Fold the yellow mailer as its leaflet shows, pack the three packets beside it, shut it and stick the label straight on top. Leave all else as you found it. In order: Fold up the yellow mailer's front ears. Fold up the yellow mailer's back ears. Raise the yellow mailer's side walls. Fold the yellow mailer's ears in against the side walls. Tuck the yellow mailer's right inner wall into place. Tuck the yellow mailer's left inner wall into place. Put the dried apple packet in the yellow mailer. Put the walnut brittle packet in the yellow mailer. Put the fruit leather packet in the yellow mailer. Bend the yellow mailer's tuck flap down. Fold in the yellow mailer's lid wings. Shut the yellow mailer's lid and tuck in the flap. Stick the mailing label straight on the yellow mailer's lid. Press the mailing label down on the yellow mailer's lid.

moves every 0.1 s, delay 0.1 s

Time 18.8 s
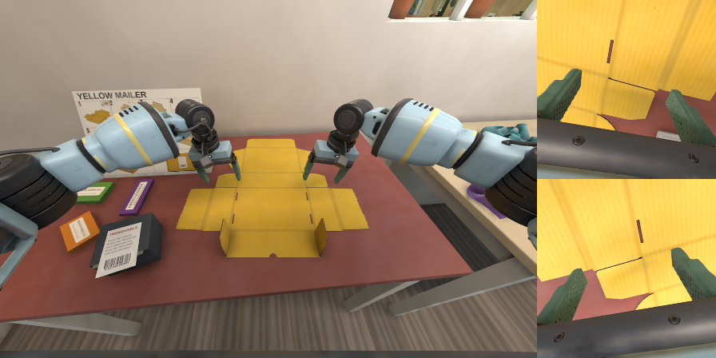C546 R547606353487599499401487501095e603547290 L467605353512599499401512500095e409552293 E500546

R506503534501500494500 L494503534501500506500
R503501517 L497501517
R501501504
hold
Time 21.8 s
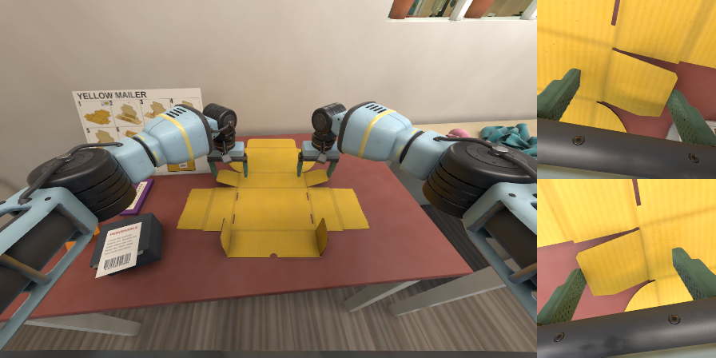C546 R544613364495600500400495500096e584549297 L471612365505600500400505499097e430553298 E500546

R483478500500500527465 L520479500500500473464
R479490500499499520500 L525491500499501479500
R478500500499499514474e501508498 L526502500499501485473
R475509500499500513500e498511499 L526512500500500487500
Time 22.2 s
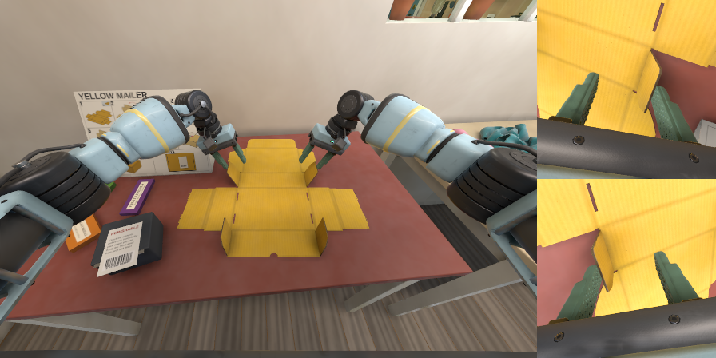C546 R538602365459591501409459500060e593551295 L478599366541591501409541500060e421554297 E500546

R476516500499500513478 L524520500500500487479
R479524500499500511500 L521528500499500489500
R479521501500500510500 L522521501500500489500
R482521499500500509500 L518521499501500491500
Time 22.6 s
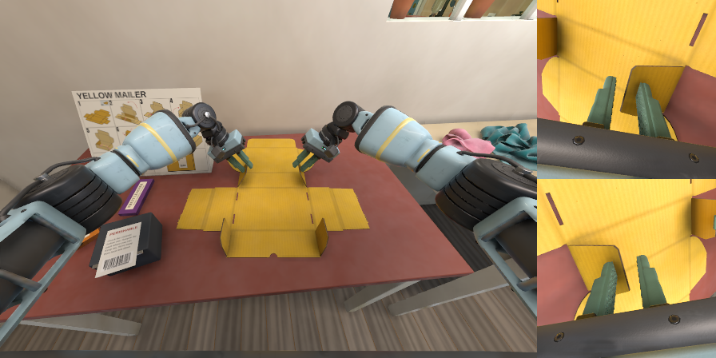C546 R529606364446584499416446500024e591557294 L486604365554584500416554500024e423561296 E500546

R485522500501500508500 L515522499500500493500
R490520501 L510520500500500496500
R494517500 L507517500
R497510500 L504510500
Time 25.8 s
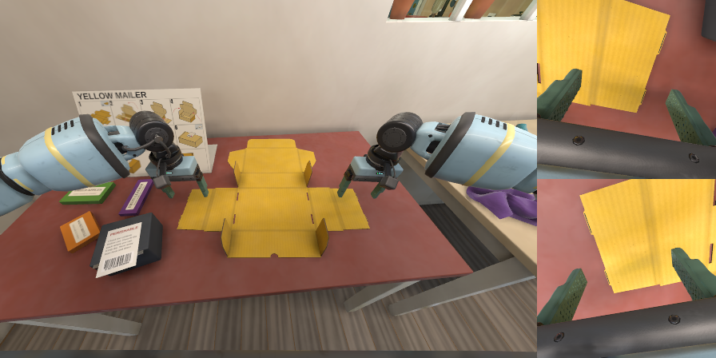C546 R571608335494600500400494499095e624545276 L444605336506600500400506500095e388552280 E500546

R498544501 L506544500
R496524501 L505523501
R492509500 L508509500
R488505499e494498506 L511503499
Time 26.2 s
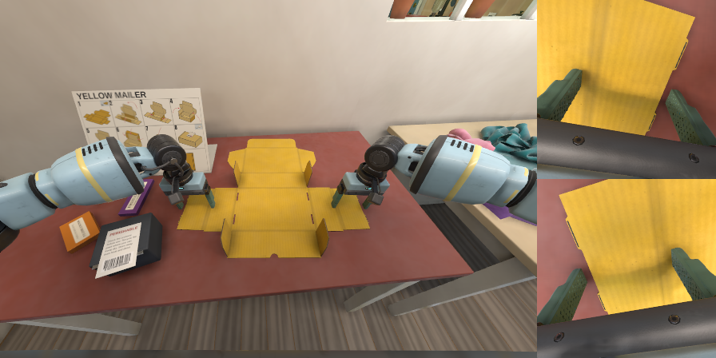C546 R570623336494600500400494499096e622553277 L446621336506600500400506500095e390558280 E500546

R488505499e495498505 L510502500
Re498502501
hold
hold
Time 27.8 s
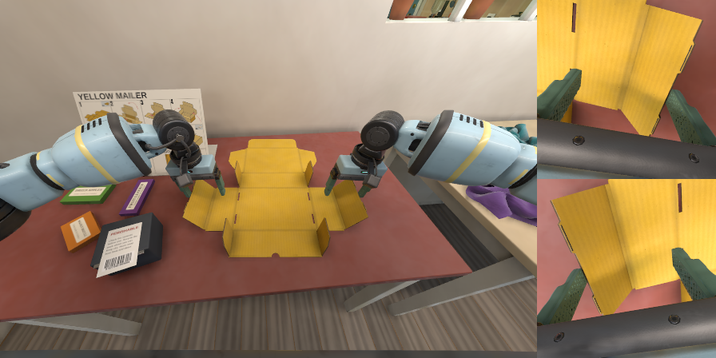C546 R560606336491600501400491500096e619546281 L458604337509600500400509499095e395553286 E500546

R524520500499500499500e510504491 L476520499500501501500e486504490
R526525500500500498500e509508491 L474525499500500503500
R518529500e506510493 L482528500500499501500
R507529500500500501500 L493530500499500499500
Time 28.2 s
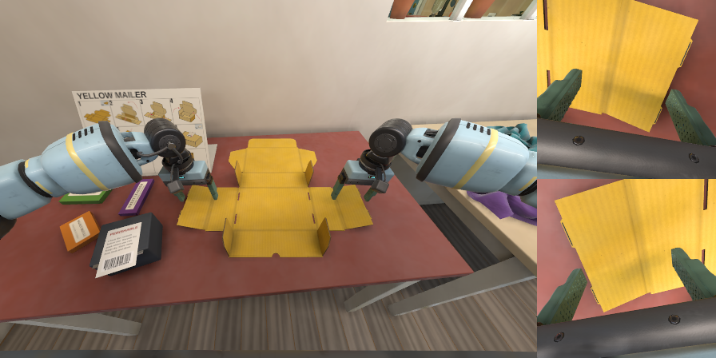C546 R569613336492600500400492500095e623548277 L450611336507600501400507500095e391554282 E500546

R496518500500500502500 L503519500500500498500
R489504500500500503500 L512504500500500497500
R488491500500500504500 L512490500500500495500
R490482500500500506500 L510482500500500494500
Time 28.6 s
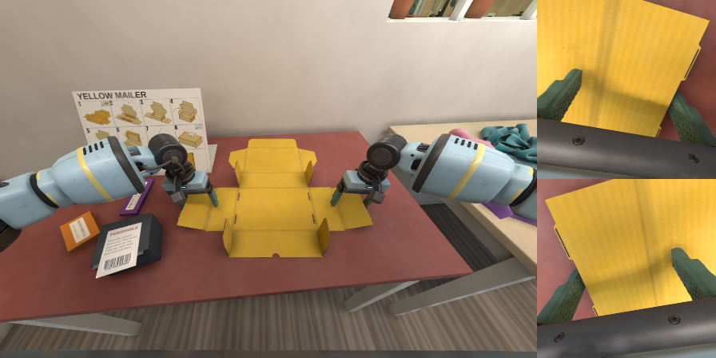C546 R569621336490600500400490500095e622552277 L449619336509600500400509500095e391558281 E500546

R486479500501499508500 L513480500500500493500
R484483499500499507500 L515483500500500493500
R481491500500500503500 L519491500500500497500
R479501500500500498500 L521501500500500502500
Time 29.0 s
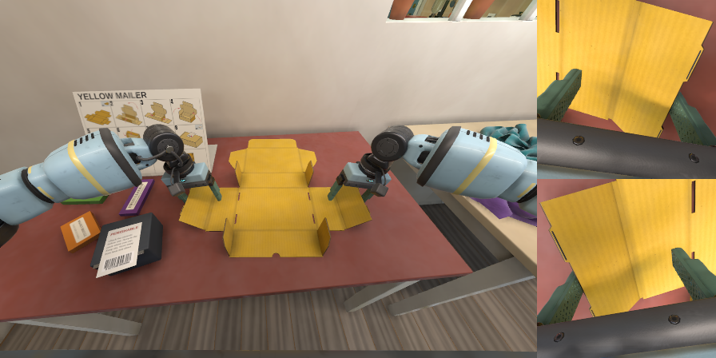C546 R564614336481598500402481500096e623550277 L454612336518598500402518499095e390557281 E500546

R478515500500500493500 L522516500500501506500
R479526500500500491500e477503518 L523527500500501509500
R482526500500500492500e479505515 L520527500500500508500
R483518500500500496500e483506511 L517519499500500504500
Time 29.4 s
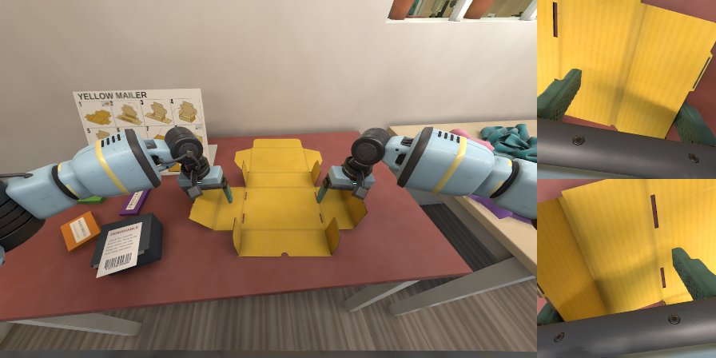C546 R557617336488599500401488500096e616551283 L461615337512599500401512500095e399558287 E500546

R484510499 L514512499
R485504499 L512504500
R489502499 L509501500
R493502500500499500500 L505501500500500500500
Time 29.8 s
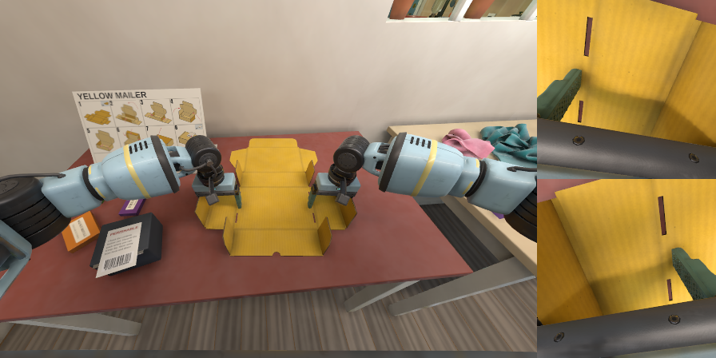C546 R550623336495600500400495500097e611553286 L468621336505600500400505499096e404560289 E500546

R493500500500499497500 L505499500500500504500
R493497500500499493500 L505497500500501508500
R492494499500500492500 L506494500500501509500
R492491499500500493500 L507491500500500508500
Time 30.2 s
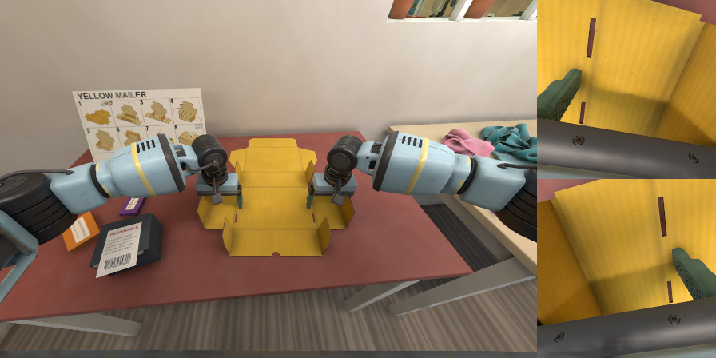C546 R550623336501600500400501500097e608552288 L468621336500600500400500499096e407559291 E500546

R490484499500499501500 L510484500500500499500
R487475500500499512500 L512476500500501488500
R484468500500499523500 L515468500500501477500
R482464499500499530500e528499483 L517465500500500471503
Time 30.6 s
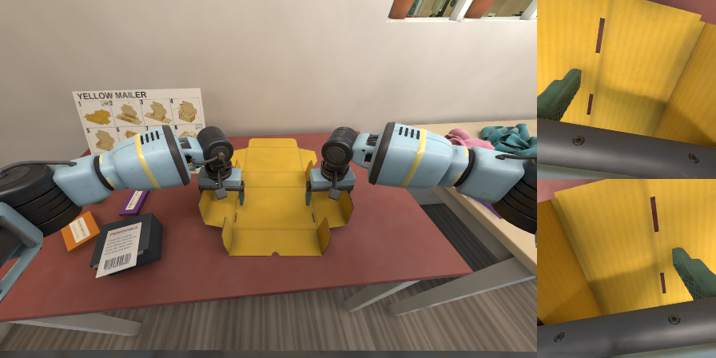C546 R549617336507600500400507500097e607549289 L469616336494600500400494499096e409556292 E500546

R477468499500499528500e521502486 L522468500500500472500
R474474500500500522503e510504493 L526474500501500478500
R473482500500500517500e502506498 L527483500500500483500
R475489500500500514500e499507500 L525490500500500487500
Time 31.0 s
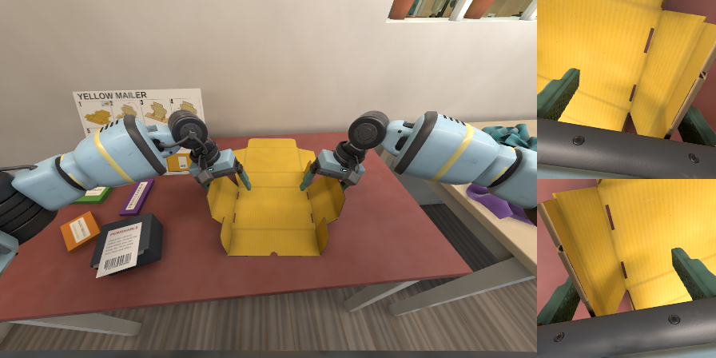C546 R539603336466594500406466499099e615549283 L479600336534594500406534500099e401557288 E500546

R481496500 L519496501500500493500
R489502500 L510500501
R505507500499500495500 L493504501500500505500
R523508500500500490497 L476507500500500511497
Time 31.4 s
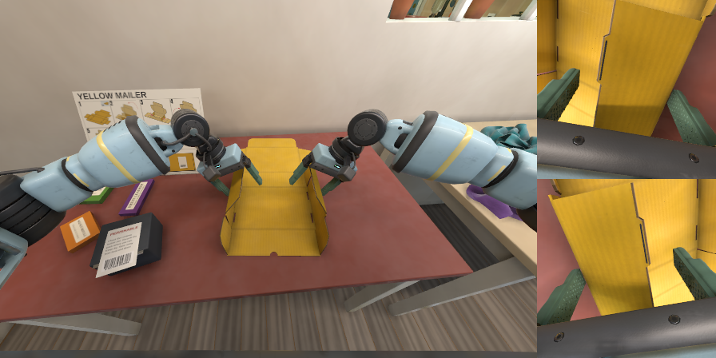C546 R531600335456590500410456499099e614551284 L487598336545589500411545500099e402559288 E500546

R534512500500500486500 L466512499500500515500
R538512500500500485496 L461512499500500515496
R545493501500500486500e512484492 L451492500500500513500
R547469499501500489500e517476488 L448467501500500511500
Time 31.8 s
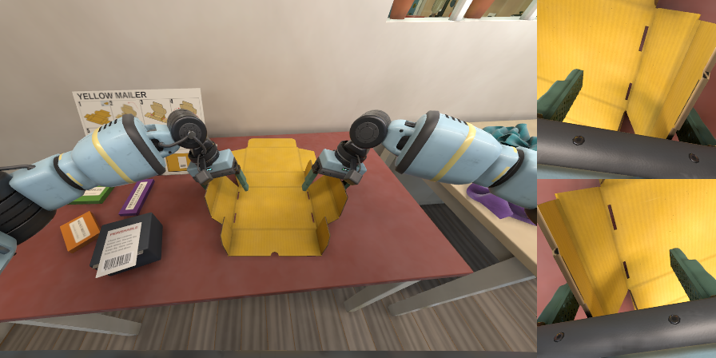C546 R544604335473596500404473500092e615549283 L474602336527596500404527500092e400556287 E500546

R527451490503500492500e514472489 L469450501500499511500
R502450479504500494460e509475492 L499448501500500512508
R484470466506501494460e504482495 L529464503500500510500e536473522
R475496454508501492462e502491498 L547484504499500508500e548482524
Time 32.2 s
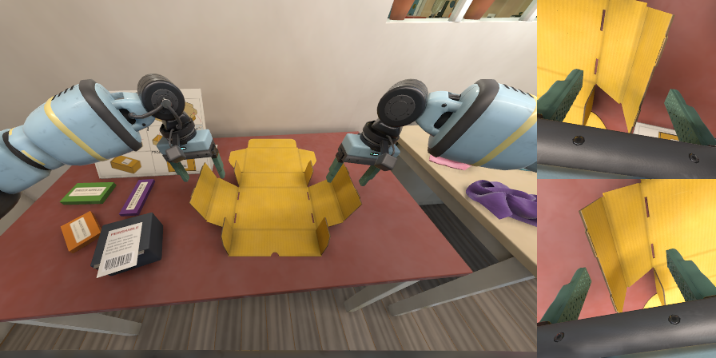C546 R556590333485599503401485499085e621538279 L460587337513599501401513499092e398545288 E500546

R474516450509501492500e498499502 L555500504500500506500e551491521
R476529452507501494500e493505506 L555513503500500505500
R480537455506501495500 L547528503
R485539460505500496500 L537542502
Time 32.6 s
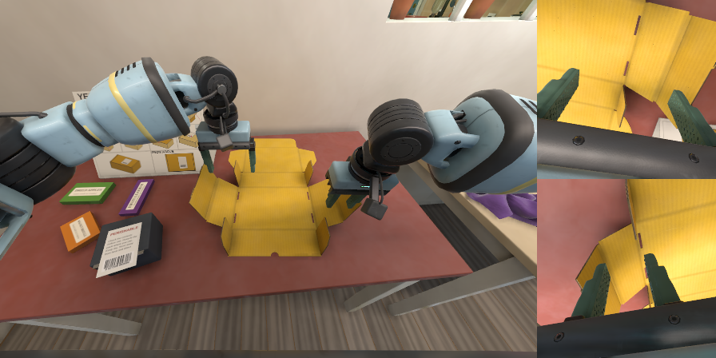C546 R545591311496599516400496500040e621537279 L483583338500600500400500499100e419540297 E500546

R491526475 L526551502
R497509491 L519555501
R500501499 L511557500
L505555500
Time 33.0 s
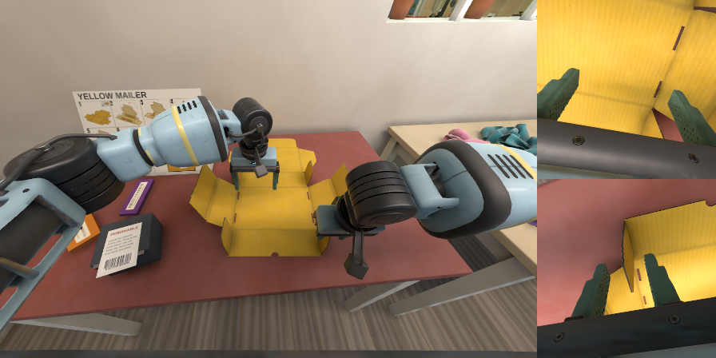C546 R540602300500598521400500499040e618542282 L496603339500600499400500499100e430550299 E500546

L500540500501500502500
L499523500501500504500
L500514500
L500515499
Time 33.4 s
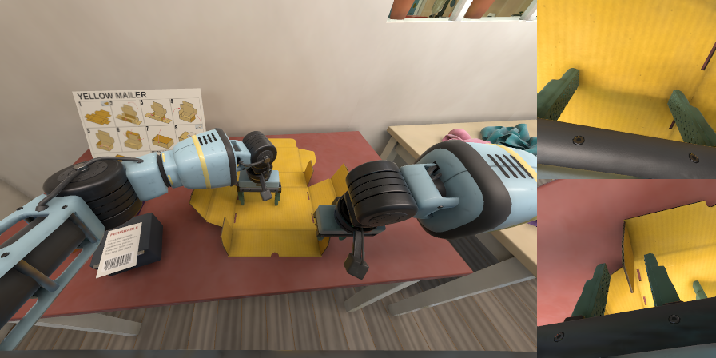C546 R541602300499598521400500499040e618542282 L497621339497600500400497499100e434558298 E500546

L499516499499500501500
hold
L499515499
hold
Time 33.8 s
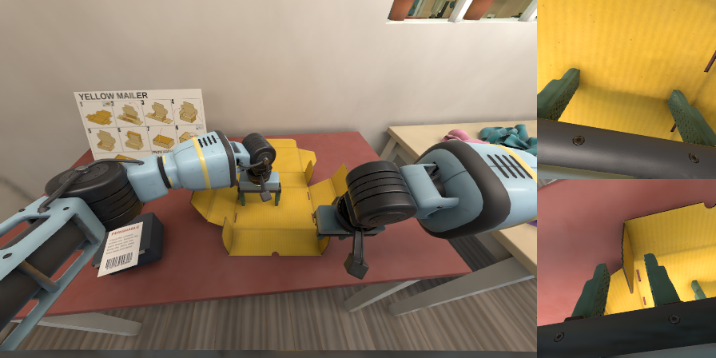C546 R541602300499598521400500499040e618542282 L497621340500600501400500499099e433559298 E500546

hold
hold
R501501503
R501501504
hold
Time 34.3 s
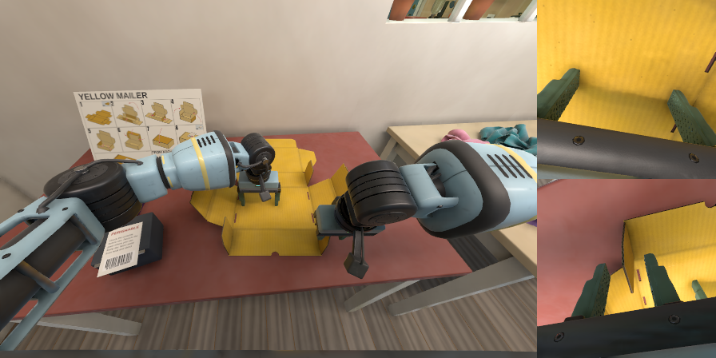C546 R541602300499598521400500499040e618542282 L497621340500600501400500499099e433559298 E500546

hold
hold
R501518503500501500496
R501533505500501500480
R500533504
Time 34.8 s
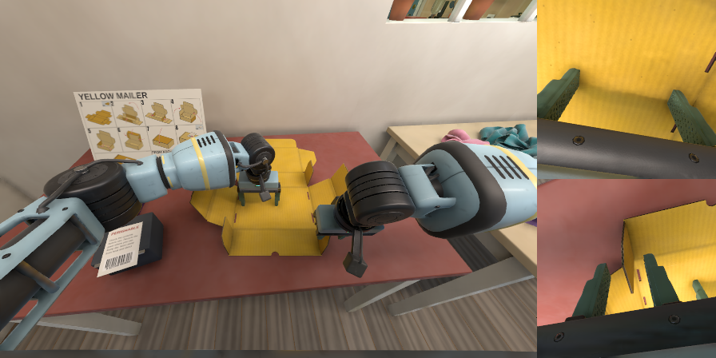C546 R541602301499598521400500499039e618544282 L497621340500600501400500499099e433559298 E500546

R499523503
R500513502
hold
hold
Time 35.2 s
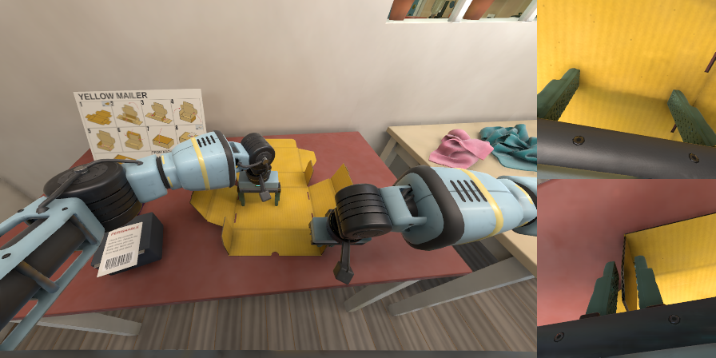C546 R540615301500598521400500500020e617550283 L497621340500600501400500499099e433559298 E500546

R500500501500500500480
hold
R500501502
hold
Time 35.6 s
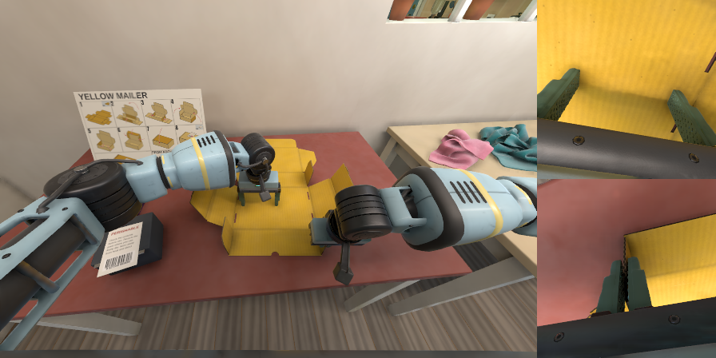C546 R540615301499598521400499500003e617550283 L498621340501600501400501499100e433559298 E500546

hold
hold
R501496508496501499500e498492503
R500490514492501499506
R500485523491501500500
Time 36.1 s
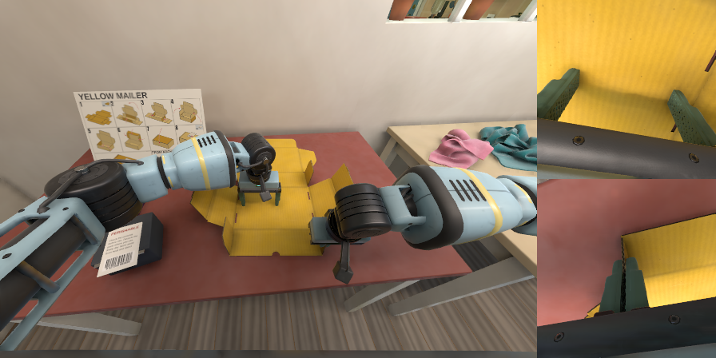C546 R540614302500598518400500500002e616549283 L498621340500600501400500499099e433559298 E500546

R499484530490501501506
R498488537489501501506
R498494541488501501500
R498503542487501502500
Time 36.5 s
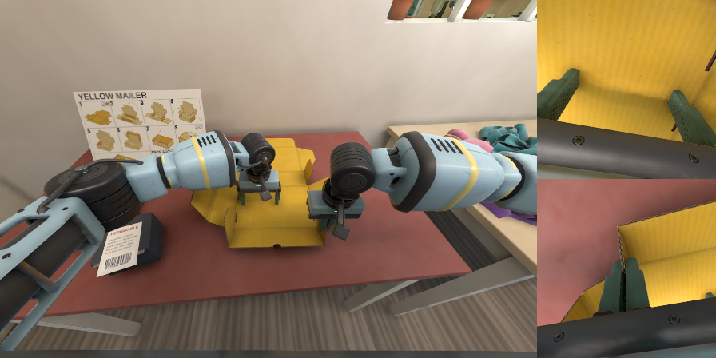C546 R540609311501600499400501500003e612546286 L497621340500600501400500498099e433559298 E500546

R498512541487501502500
R498520537488501501500
R498523530490501500500
R498514515e485505506
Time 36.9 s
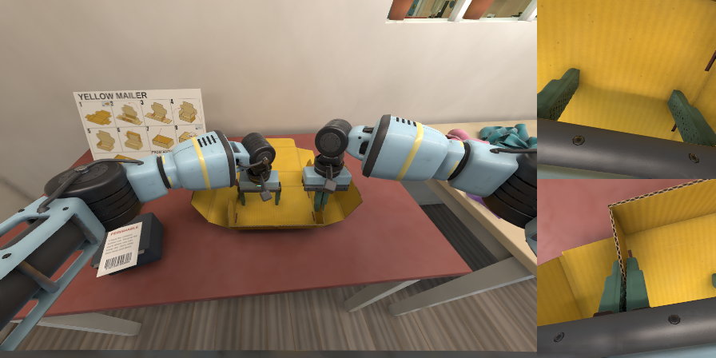C546 R540611327501597478400501499003e601549292 L498621340500600501400500498099e433559298 E500546

R498501502502501501533e503496499
R499497498
hold
hold
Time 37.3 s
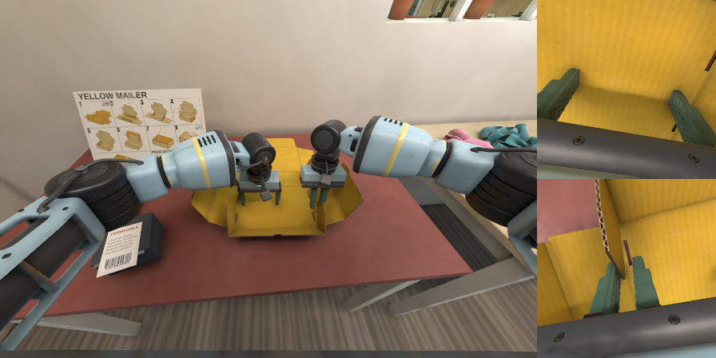C546 R540613329500597475400500500022e598549293 L498621340500600501400500498099e433559298 E500546

hold
R500501501
R500500505501500500504
R501497523508500500500
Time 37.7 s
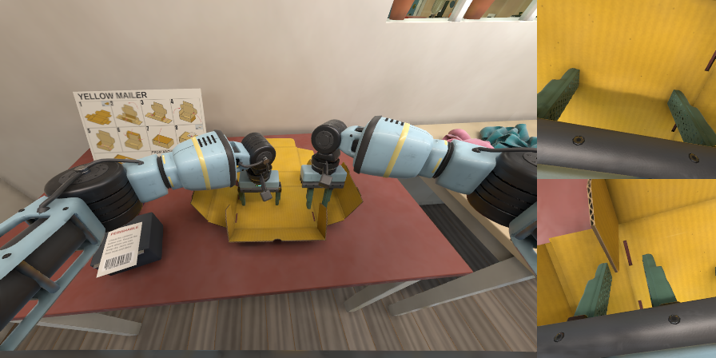C546 R540613329500597475400500500036e598549293 L498621340500600501400500498099e433559298 E500546

R501493544515500500500
R501495554517501500500
R501500555516501500500e484496506
R501504555515500500500e480498507
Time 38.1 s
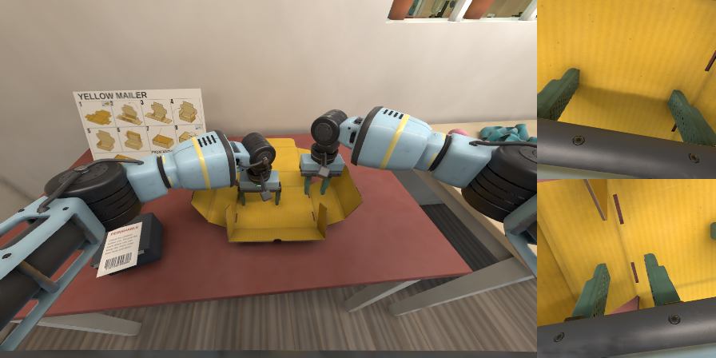C546 R540611344500600493400500501040e595548294 L498621340500600501400500498099e433559298 E500546

R501506555514500500500e476502507
R500508555514500500500e472506507
R500507551513500500500e471507506
R500505533509500500500
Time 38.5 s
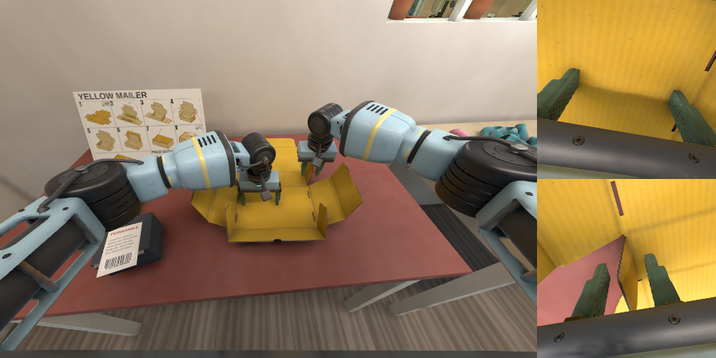C546 R541613367500599513400500501040e585548297 L498621340500600501400500498099e433559298 E500546

R501503513
hold
hold
hold
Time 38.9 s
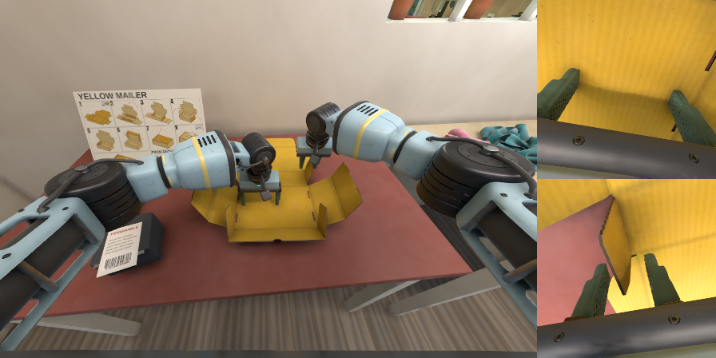C546 R541614375500598521400500500040e580550298 L498621340500600501400500498099e433559298 E500546

R500501501
R499501501
hold
R499502501
hold
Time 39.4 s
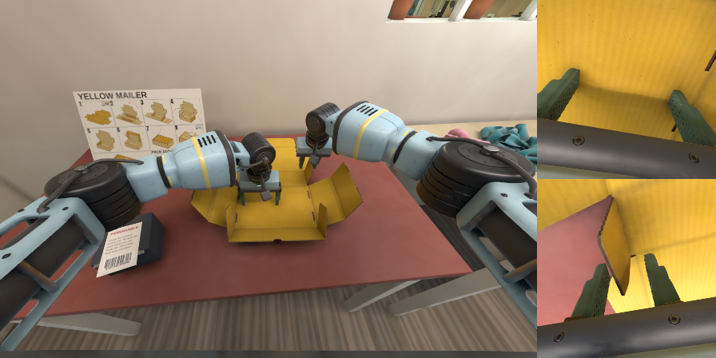C546 R541614375500598521400500501040e580550298 L498621340500600501400500498099e433559298 E500546

hold
hold
R498504504500498500480
R496507507500496500460
R496506506
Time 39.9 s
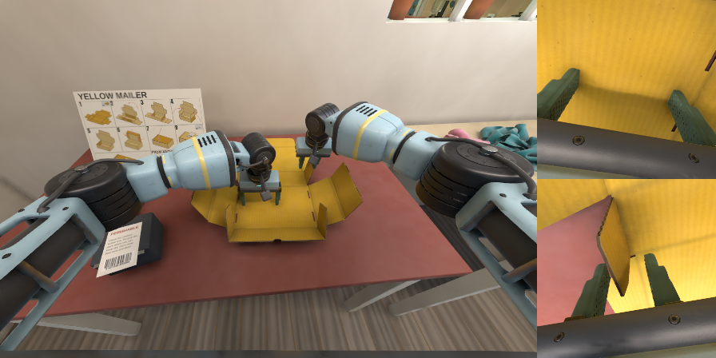C546 R540614376500598521400500499039e579550298 L498621340500600501400500498099e433559298 E500546

R499503503
hold
hold
hold
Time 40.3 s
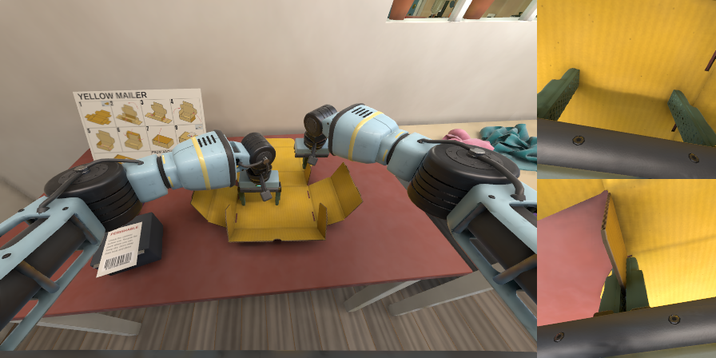C546 R539616377499598521400500497002e577551298 L498621340500600501400500498099e433559298 E500546

R499496494499500500500
R499490487498500500506
R498484477
R498483470495499501506
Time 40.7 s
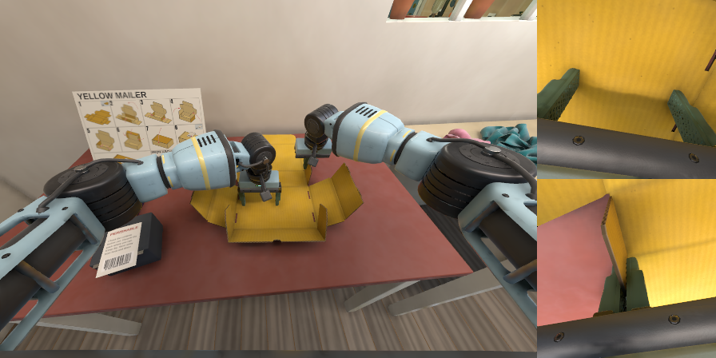C546 R540613374500597522400501498003e580550298 L498621340500600501400500499099e433559298 E500546

R498488464495498501500e528488494
R498495460495498501500
R498504456494498501500
R498513456494498500500
